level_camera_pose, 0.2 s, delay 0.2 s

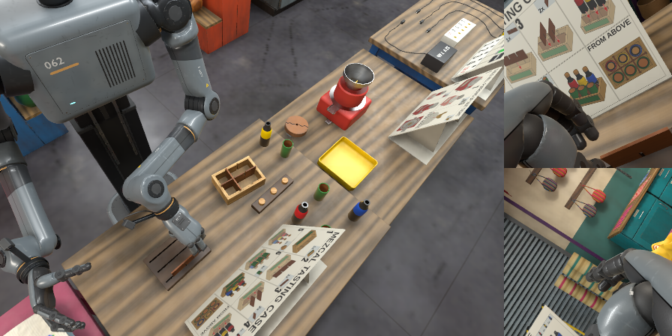R -326 761 107, 99 -14 3, 3 0 -100, 96, tips 17 -13 122, 29 106 123, 6 107 125, -18 107 121. L -108 870 257, 6 100 -5, -83 8 55, 20, tips 17 -29 123, 25 -65 125, 6 -65 124, -13 -40 67. Camera 979, 7 86 51, 100 -8 0
R418690277599486503503500400096t500500500i500500500m500500500r500500500 L473718314506600495417508555020t500500500i500500500m500500500r500500500

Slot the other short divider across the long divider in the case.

L466718302504600494432507573020t500501500i500499499m500501500
